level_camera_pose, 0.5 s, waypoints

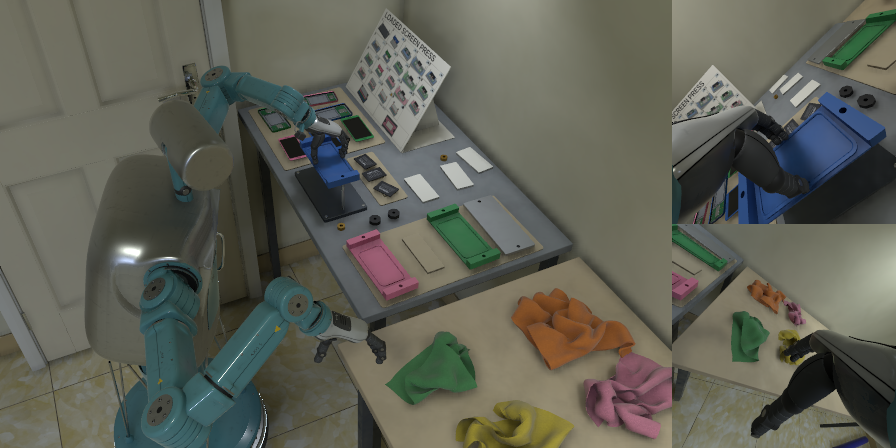R 0 1124 835, 0 100 0, 100 0 6, 96, tips 15 -12 123, 21 106 124, 4 106 125. L -45 1189 1566, 0 100 -1, -92 0 -40, 65, tips 15 -6 125, 21 -85 126, 4 -88 125. Base. Camera 1318, -2 68 73, 100 2 0
R500781459500600500600500506096t500500500i500500500m500500500 L489797642500600499408500460065t500500500i500500500m500500500 B500500500

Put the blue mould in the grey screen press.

L489799642500600499408500460050t501484499i500510499m500505499
